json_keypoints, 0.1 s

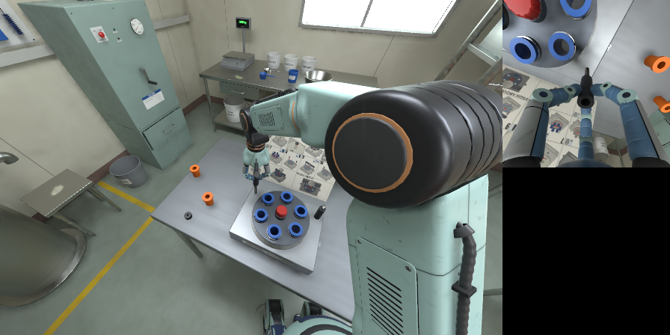R 459 226 197, 1 -2 -100, 43 90 -2, 17, tips 0 -17 145, 14 8 145, -14 8 145. Base. Camera 51 216 706, 66 5 -75, 7 -100 0
{"arm": {"points": [458.7, 228.8, 316.9, 451.5, 209.6, 197.2, 467.4, 242.6, 196.6], "thumb": [0.0, -16.6, 145.3], "index": [13.6, 8.0, 145.0], "middle": [-14.5, 8.0, 145.2]}, "base": [0.0, 0.0, 0.000]}

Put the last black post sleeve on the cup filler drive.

{"arm": {"points": [458.5, 228.7, 299.9, 454.8, 216.4, 180.1, 464.2, 235.9, 179.7], "thumb": [0.0, 6.4, 131.3], "index": [-11.4, -7.1, 127.8], "middle": [12.0, -10.0, 125.1]}, "base": [0.0, 0.3, 0.000]}
